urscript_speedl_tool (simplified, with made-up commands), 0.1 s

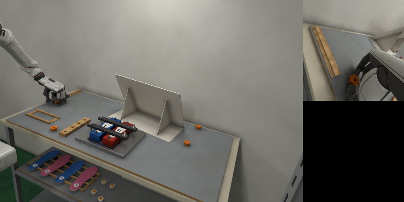R -535 668 1363, 4 100 1, 98 -4 18, 14, tips 24 42 154, 24 93 155, 9 62 97, -14 57 87, -30 57 78. Base. Camera 683, 4 39 92, 99 -11 0

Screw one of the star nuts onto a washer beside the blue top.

speedl(in_tool([0.000, 0.000, 0.000, 0.00, 0.00, 0.00]), a=5)
rq_move(255)
set_thumb([0.000, 0.000, 0.000])
set_index([0.000, 0.000, 0.000])
set_middle([0.006, 0.000, -0.012])
set_ring([0.001, 0.002, -0.012])
set_little([0.000, 0.004, -0.009])
set_base([0.000, 0.000, 0.00])
